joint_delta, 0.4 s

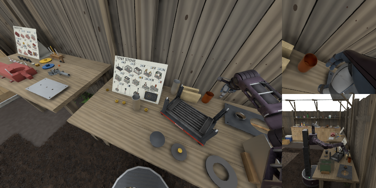R joints 70 54 -60 64 49 -69 43, 611 -445 883, -1 1 -100, 82 -57 -1, 44, tips 12 11 104, 20 67 105, 5 68 105, -8 34 55, -18 33 50. Torso joints 584. Base. Head 8 46. Camera 130 8 1307, 69 9 -72, 13 -99 0

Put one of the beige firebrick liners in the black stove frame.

R500501500504498498503499t500500500i500500500m500500500r500500500l499500499 B507442624
